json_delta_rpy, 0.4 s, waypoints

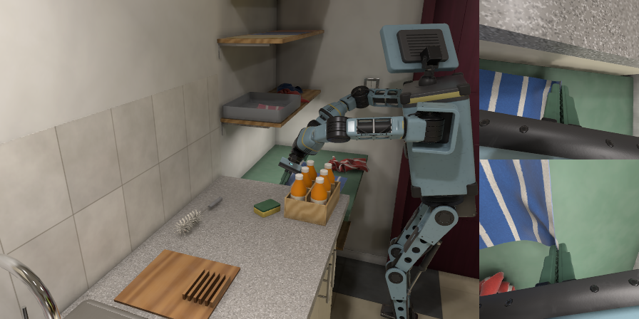R 611 -168 880, 29 -16 -94, 96 6 29, 2. L 616 219 882, 29 45 -84, 96 -13 26, 2. Base. Camera 99 1811 1659, 39 -85 -36, -91 -41 -2

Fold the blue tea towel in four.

{"right": {"position": {"x": -53.8, "y": -2.5, "z": 30.0}, "rotation": {"roll": -0.5, "pitch": 8.5, "yaw": -1.7}, "grip": 0.04}, "left": {"position": {"x": -53.8, "y": -2.5, "z": 30.0}, "rotation": {"roll": -3.3, "pitch": 8.0, "yaw": 3.9}, "grip": 0.00}, "base": {"forward": 0.8, "left": 0.0, "turn_left": 0.0}}
